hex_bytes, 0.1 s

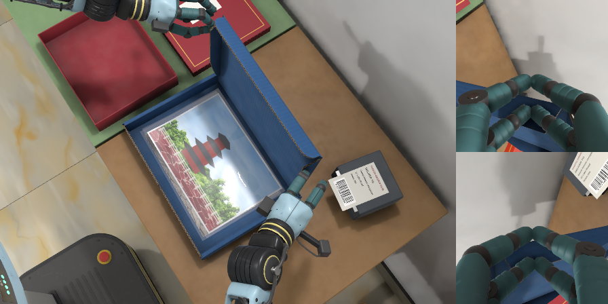R 165 951 242, 52 43 74, -24 90 -35, 0, tips 18 -6 130, 19 7 130, -19 9 130, -19 -4 130. L -29 950 587, 90 42 6, 42 -91 3, 0, tips 18 5 130, 19 -8 130, -19 -7 130, -19 5 130. Base. Camera 1221, 1 95 30, 100 -1 0

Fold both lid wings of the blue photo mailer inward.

804806806800800800FFF8008008008008008008008008008008008008037FE7FB800800800FFF800800800800800800800800800800800800800800800
